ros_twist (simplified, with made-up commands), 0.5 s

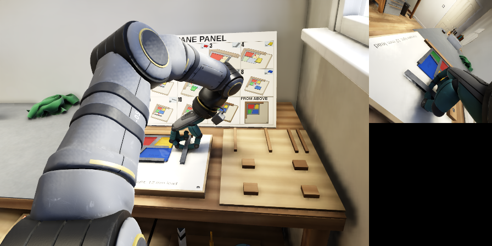R 554 -8 881, 0 0 -100, 8 100 0, 3, tips 15 27 90, 16 47 91, 5 37 54. Base. Camera -72 -123 1269, 88 16 -44, 14 -99 -7

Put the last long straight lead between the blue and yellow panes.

twist: {linear: {x: 0.001, y: 0.001, z: -0.002}, angular: {x: 0.00, y: 0.00, z: 0.00}}
gripper: {position: 0.000}
thumb: {thumb_x: 0.000, thumb_y: 0.000, thumb_z: 0.000}
index: {index_x: 0.000, index_y: 0.000, index_z: 0.000}
middle: {middle_x: 0.000, middle_y: 0.000, middle_z: 0.000}
cmd_vel: {linear: {x: 0.000, y: 0.000}, angular: {z: 0.000}}
